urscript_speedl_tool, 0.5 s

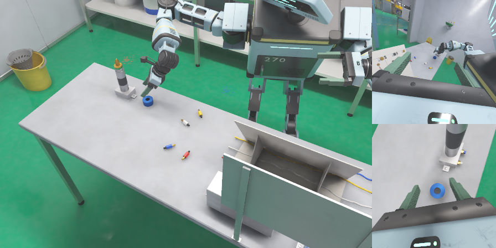R -252 977 1125, -62 78 1, 2 0 100, 74. L 425 692 863, -98 7 18, 17 -14 98, 110. Camera 1073, -4 74 67, 100 6 0

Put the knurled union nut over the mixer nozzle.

speedl(in_tool([-0.018, 0.003, 0.008, 0.04, 0.00, -0.04]), a=5) # right
rq_move(83) # right
speedl(in_tool([0.000, 0.000, 0.000, 0.00, 0.00, 0.00]), a=5) # left
rq_move(0) # left
